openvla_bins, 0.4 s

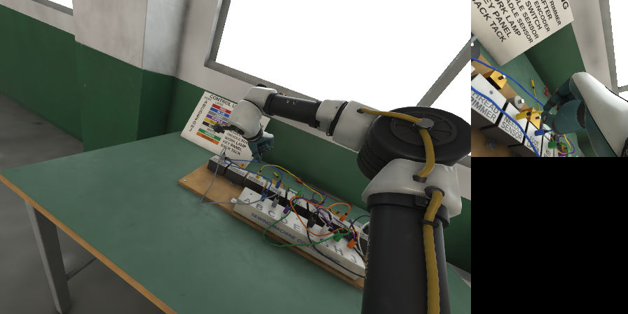R 92 4 600, 22 83 51, 39 -55 74, 0, tips 15 40 123, 17 54 124, 6 43 74, -10 40 65, -21 39 59. Base. Head -52 10. Camera 373, 33 -85 -41

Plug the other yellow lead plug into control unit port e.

128 125 128 120 147 182 0 128 130 127 129 125 127 128 128 124 128 128 124 128 128 125 128 128 128 128 128
